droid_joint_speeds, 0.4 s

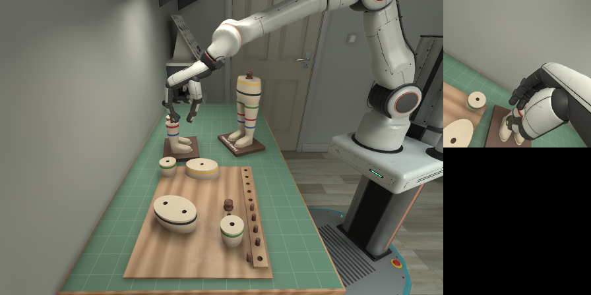R joints 22 24 88 -14 30 1, 744 -261 193, 7 -3 -100, 90 -44 8, 23, tips 22 44 176, 33 88 178, 9 89 178, -14 57 94, -30 56 84. Torso joints 531. Base. Camera 911 464 492, -34 -79 -50, -92 39 1

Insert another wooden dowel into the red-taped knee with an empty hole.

[-0.34, -0.27, 0.57, -0.63, -0.25, 0.98, 0.83, 0.000, 0.000, 0.000, 0.000, 0.000, 0.000, 0.000, 0.000, 0.000, 0.000, 0.000, 0.000, 0.000, 0.000, 0.000, 0.000, 0.000, 0.000, 0.000]
